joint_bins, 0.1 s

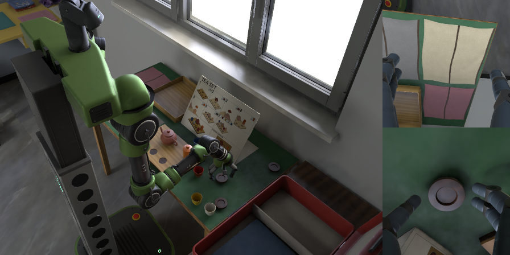R joints -5 -6 108 -23 -69 -143, 484 -222 32, 0 0 -100, -87 49 0, 74, tips 0 -46 145, 12 45 147, -12 45 147. L joints 60 11 123 -22 -99 -155, 267 622 224, 0 0 -100, -9 100 0, 126, tips 0 75 145, 12 -74 147, -12 -74 147. Torso joints 595. Base. Camera -243 -979 1338, 42 59 -69, 81 -58 0

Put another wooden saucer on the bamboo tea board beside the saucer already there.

128 128 128 128 128 128 152 128 128 128 128 128 128 128 128 128 128 128 128 128 128 128 255 128 128 128 128 128 128 128 128 128 128 128 128 128
